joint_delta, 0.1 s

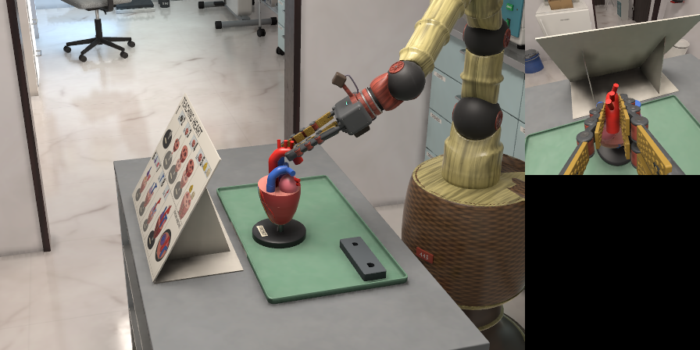R joints -18 0 23 97 -70 47 -78, 696 14 219, 65 -52 -56, -62 -78 0, 20. Torso joints 25. Base. Camera 1688 1173 870, -56 -71 -42, -79 62 -1

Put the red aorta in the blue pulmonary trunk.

R499501503501496499507492 B500500500
